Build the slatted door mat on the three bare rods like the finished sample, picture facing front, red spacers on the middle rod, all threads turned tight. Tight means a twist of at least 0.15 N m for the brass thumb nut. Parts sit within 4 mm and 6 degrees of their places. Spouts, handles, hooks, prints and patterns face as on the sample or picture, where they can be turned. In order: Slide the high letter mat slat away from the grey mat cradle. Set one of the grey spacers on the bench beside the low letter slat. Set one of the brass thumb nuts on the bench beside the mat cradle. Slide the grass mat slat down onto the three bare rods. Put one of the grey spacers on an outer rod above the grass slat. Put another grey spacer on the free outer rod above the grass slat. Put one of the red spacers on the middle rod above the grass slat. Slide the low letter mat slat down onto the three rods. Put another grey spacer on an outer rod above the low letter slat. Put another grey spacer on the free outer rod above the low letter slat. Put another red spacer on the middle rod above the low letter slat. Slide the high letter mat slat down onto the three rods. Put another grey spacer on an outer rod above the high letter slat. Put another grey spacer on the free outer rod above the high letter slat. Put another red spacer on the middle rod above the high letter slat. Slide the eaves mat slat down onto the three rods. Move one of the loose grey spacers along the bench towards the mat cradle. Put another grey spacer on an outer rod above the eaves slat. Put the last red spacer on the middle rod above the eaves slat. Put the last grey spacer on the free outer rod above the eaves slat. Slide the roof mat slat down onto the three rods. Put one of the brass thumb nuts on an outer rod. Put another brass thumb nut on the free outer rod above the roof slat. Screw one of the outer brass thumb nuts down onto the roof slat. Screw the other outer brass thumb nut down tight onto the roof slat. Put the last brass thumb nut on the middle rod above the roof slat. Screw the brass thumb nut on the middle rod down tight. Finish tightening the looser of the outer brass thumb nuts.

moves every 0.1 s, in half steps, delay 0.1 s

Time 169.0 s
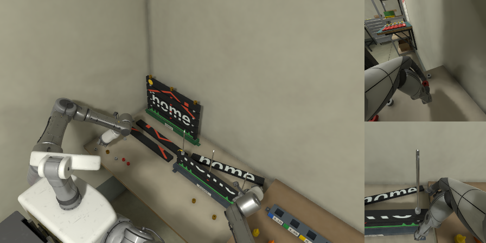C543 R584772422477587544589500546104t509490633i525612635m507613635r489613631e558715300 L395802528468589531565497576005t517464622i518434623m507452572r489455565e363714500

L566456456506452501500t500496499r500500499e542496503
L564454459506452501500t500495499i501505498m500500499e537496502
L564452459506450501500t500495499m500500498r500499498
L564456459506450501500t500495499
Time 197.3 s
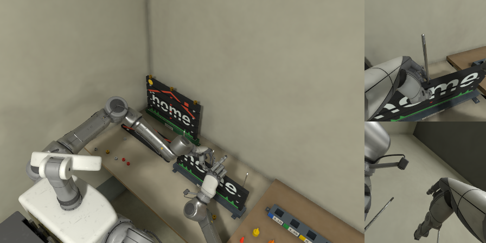C543 R554736433568501573501400501073t509490633i516611635m506547580r489543571e549763314 L546770460537588470432503427019t515470634i529435636m507435635r489454560e429697481

Lt499508500i498485499m500488500r500501506
Lt499504500i497491499m500492500r500501506
Lt500500501i498497500r500501506
Lt500498500
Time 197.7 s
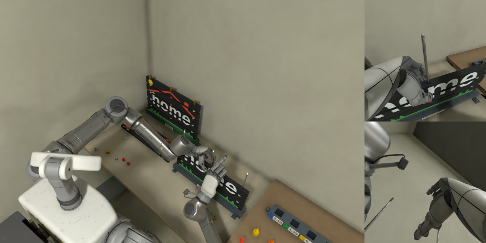C543 R554736433568501573501400501073t509490633i516611635m506547580r489543571e549763314 L546770459537588470432503427038t514477634i526422635m507423635r489456567e429697481

Lr500501504
Lt500499500
L498496500
L496496501
L494490501
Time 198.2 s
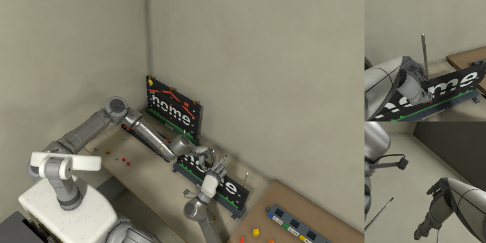C543 R554736433568501573501400501073t509490633i516611635m506547580r489543571e549763314 L546770460537588470432503427036t514476634i526423635m507423635r489457571e429697481

L491482504
L485470507
L480460513
L480458513
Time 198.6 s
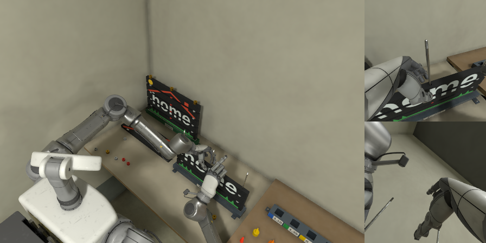C543 R554736433568501573501400501073t509490633i516611635m506547580r489543571e549763314 L544766461537588470432503427036t514475634i526423635m507423635r489457571e426693483

L484468510e490470500
L489480507
hold
L498496498
